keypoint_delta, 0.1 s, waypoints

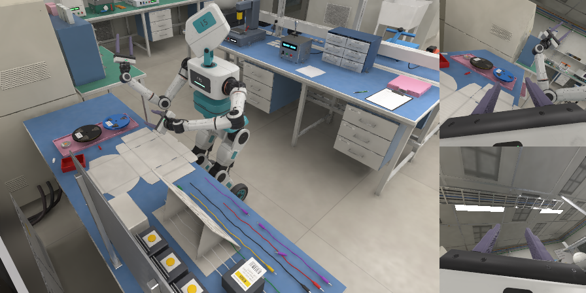R -618 594 1879, -2 -79 61, 79 36 50, 70. L -409 903 1410, -74 19 64, 46 -54 70, 70. Base. Camera 1909, 0 62 78, 100 0 0

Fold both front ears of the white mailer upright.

R509522423482491341464414381 L524513482426451419498517471 B500500500
